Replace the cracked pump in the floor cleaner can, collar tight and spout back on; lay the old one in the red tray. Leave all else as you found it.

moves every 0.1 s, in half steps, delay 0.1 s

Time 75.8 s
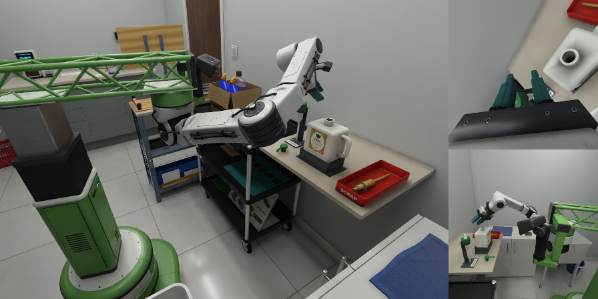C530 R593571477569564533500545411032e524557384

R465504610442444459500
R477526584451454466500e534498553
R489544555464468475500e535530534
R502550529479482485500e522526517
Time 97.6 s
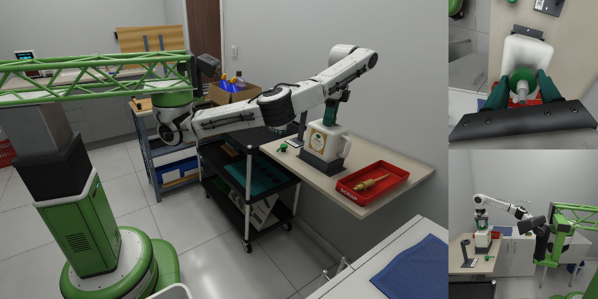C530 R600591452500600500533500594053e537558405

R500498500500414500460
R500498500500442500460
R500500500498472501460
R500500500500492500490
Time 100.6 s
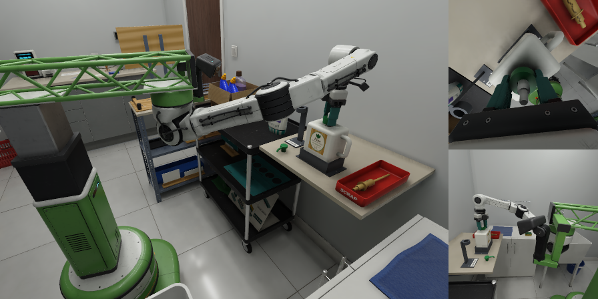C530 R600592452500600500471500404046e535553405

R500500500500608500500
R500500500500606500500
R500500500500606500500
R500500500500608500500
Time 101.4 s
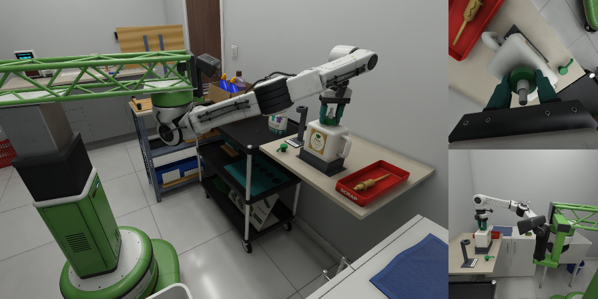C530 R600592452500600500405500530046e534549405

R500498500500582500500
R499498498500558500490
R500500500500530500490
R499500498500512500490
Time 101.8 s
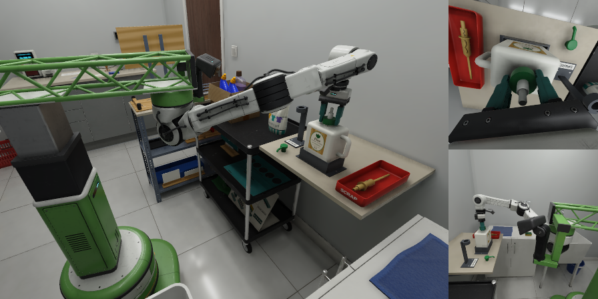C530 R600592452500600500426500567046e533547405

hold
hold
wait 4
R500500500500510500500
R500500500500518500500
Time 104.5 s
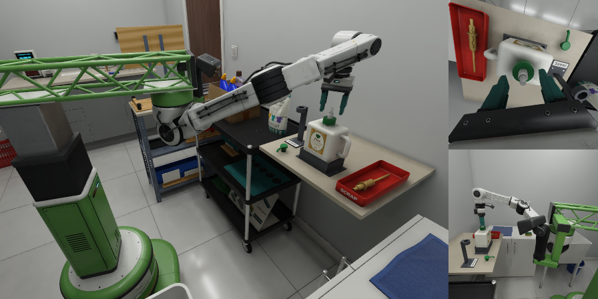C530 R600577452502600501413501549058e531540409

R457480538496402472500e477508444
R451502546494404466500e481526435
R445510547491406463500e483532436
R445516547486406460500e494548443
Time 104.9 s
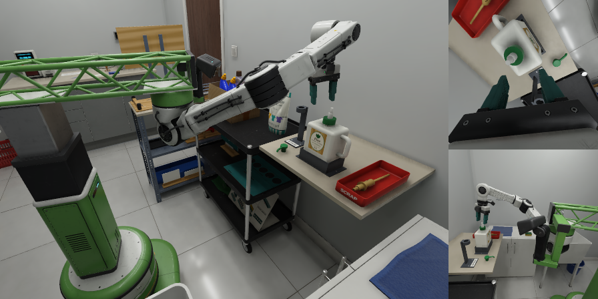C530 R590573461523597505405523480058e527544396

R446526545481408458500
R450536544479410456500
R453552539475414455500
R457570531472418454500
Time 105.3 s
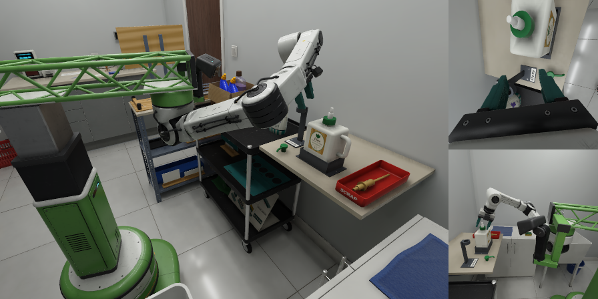C530 R578582471549586516458540418058e524553386

R465584523473430456500
R473590514476440459500
R476594511476448461500
R478594509476452461500
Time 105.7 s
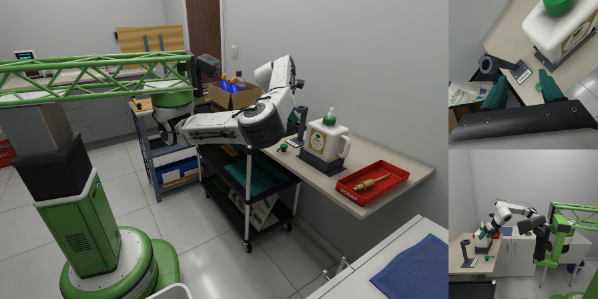C530 R573598475563573527507529404058e522564377

R478588511477456463500
R481578508477462465500
R485560506484472473500
R490540503489482482500
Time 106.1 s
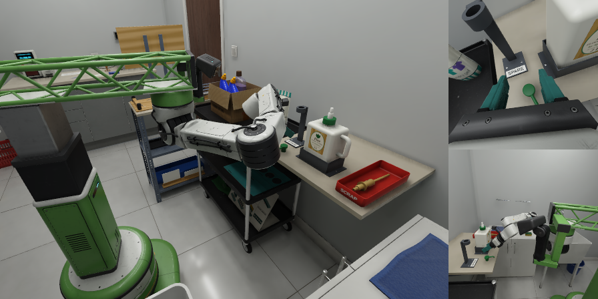C530 R568617477572559537543504410058e520574373

R494518502495492491500
hold
R499500498500500500500
hold
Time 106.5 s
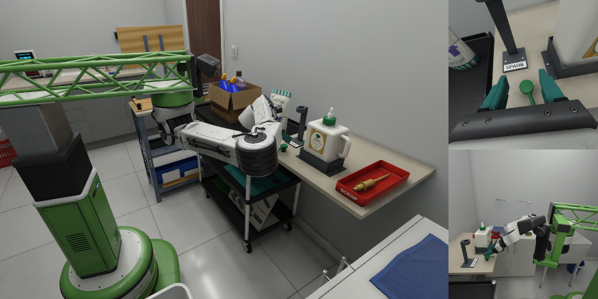C530 R567620477573557538546500411058e520576372

R500502500500500500497
R502514501
R507530502
R510544505
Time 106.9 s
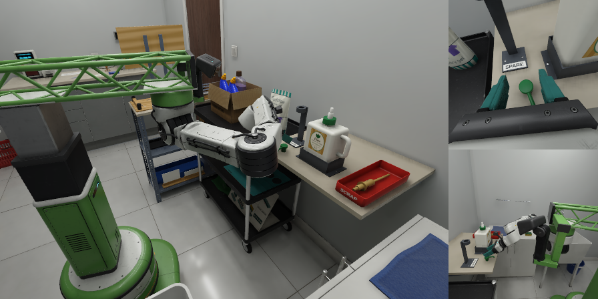C530 R568622477573557538546500411058e520579373

R510552505
R507548504e510532507
R505536503
R502518501
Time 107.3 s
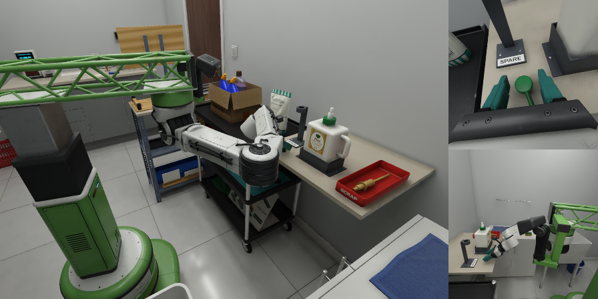C530 R570633478573557538546500411055e522586374

hold
hold
R500500500498500501460
R500500500498500501460
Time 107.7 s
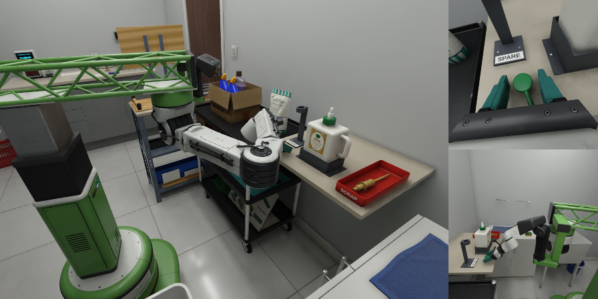C530 R570634478573557538546500411055e522586374

R500500500500500500460
R500498500
R500498500500500500460
R500498500500500500462
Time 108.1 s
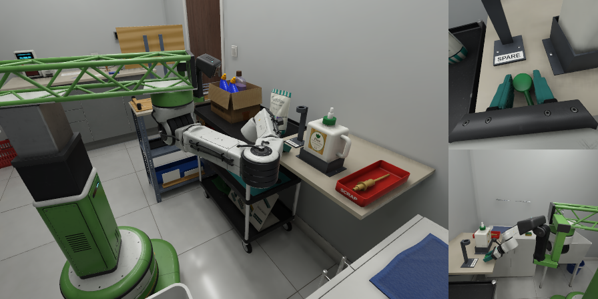C530 R570634478573557538546500411032e522586374

hold
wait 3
R500476500
R500450500
R503424497500502500500e496442501
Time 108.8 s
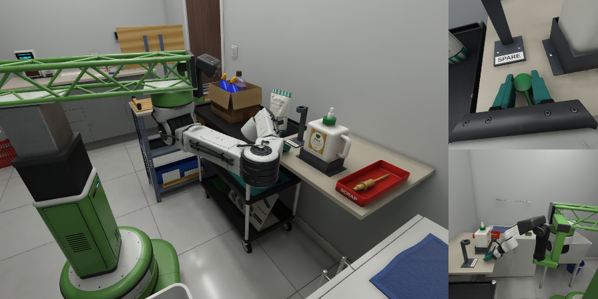C530 R570629478573557538546500411032e522583374

R509408495e489426499
R511396495500502500500e484418501
R512390492500504500500
R514388492
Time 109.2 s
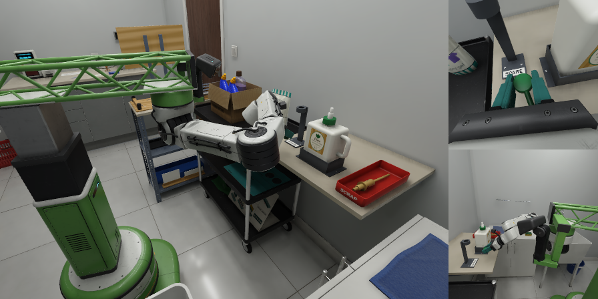C530 R572607477573558536544500410032e519566374

R516390491500504500500
R523392487500504500500
R533398478500506500500
R546408464501508498500
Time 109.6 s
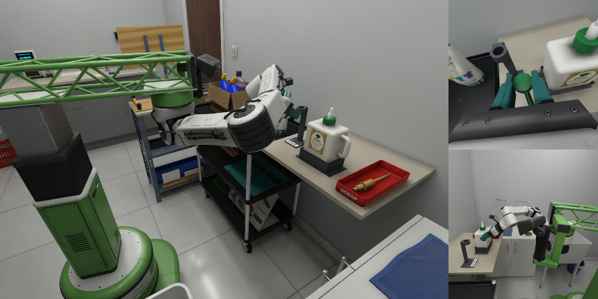C530 R576587475574558534542500409032e514555374

R559420452501510498500
R571438442500512500500
R578452438500514500500
R579462435499514498500
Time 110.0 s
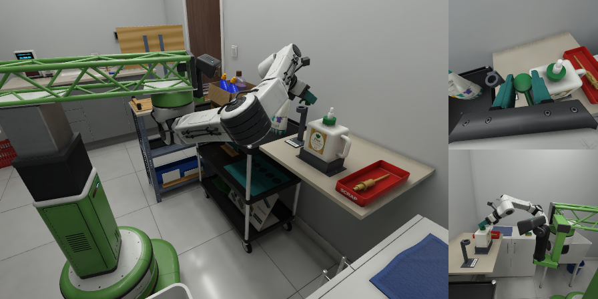C530 R590571464577558528535500406032e512553373

R572470439499512498500
R550494456500510500500
R527516478
R510516491
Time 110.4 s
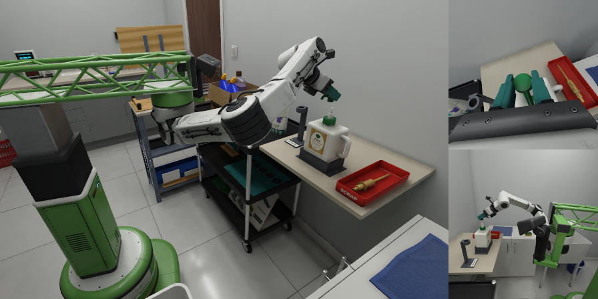C530 R603568453579558522527500404032e513555373

R503506497
hold
hold
R498508501
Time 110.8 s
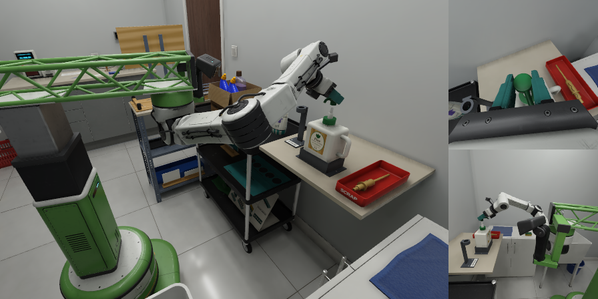C530 R604569452579558522527500404032e513555373

R498518501
R500522500
R500520500
R500518500
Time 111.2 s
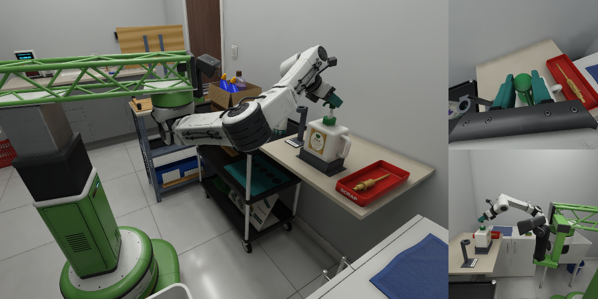C530 R603573452579557522527500404032e513557372

R498518501
R498518501e496502495
R500518500
R500510500
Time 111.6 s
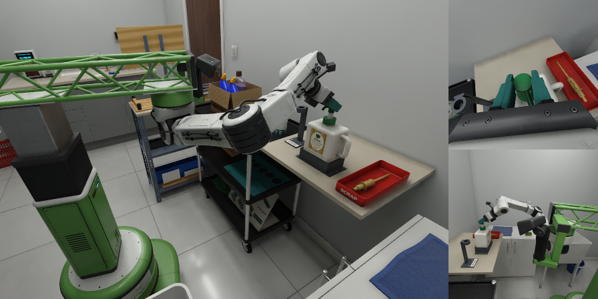C530 R603577452579557522527500404032e513558371

hold
hold
R500500500500500500500
hold
hold
hold
R500500500500500500518
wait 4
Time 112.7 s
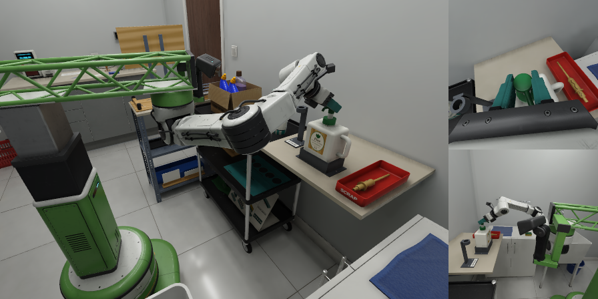C530 R603577452579557522527500404034e513558371

hold
hold
hold
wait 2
R498482499500500500540
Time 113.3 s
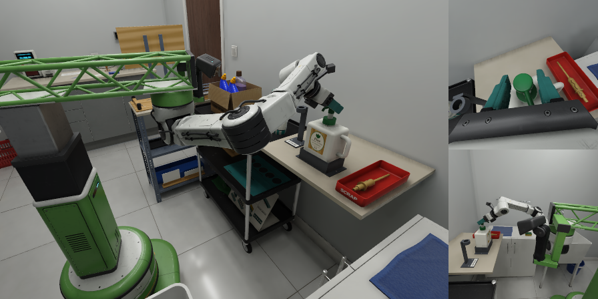C530 R603577452579557522527500404050e513558371

R493460498500500500540
R489434497500500500540
R482416495500500500540
R476412495500500500534
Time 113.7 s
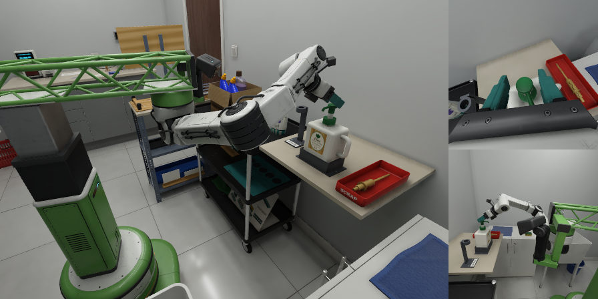C530 R602567452579557522527500404064e510552372

R473418493e498484507
R477438494e504498505
R484460496e501494504
R493478498
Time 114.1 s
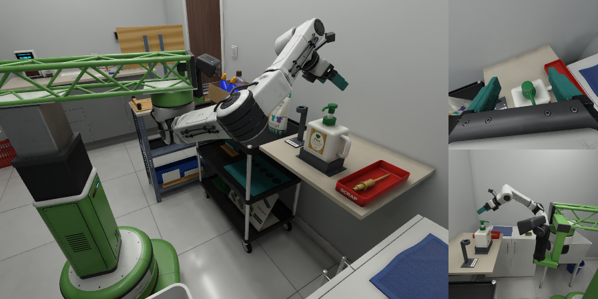C530 R597552451579557522527500404094e510550373

R498492499
hold
hold
hold
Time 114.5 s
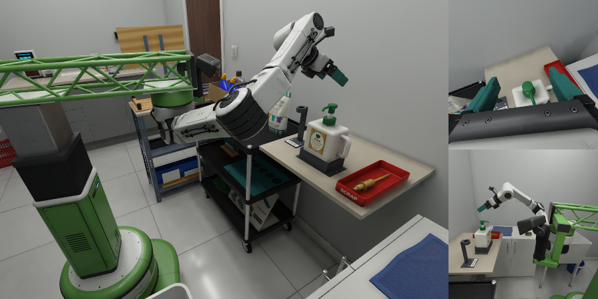C530 R596550450579557522527500404094e509549373

hold
hold
hold
hold
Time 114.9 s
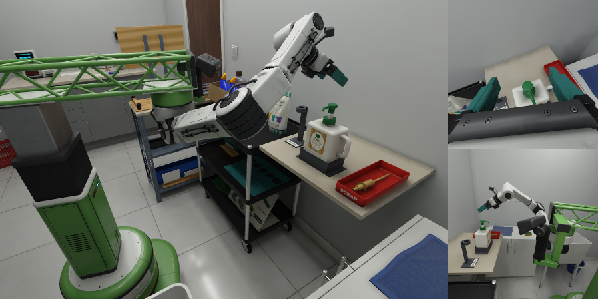C530 R596550450579557522527500404094e509549373

hold
hold
hold
hold
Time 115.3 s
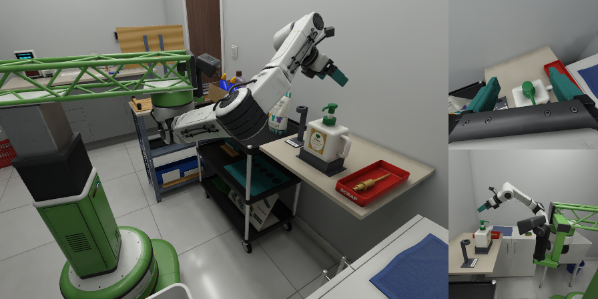C530 R596550450579557522527500404094e509549373

done
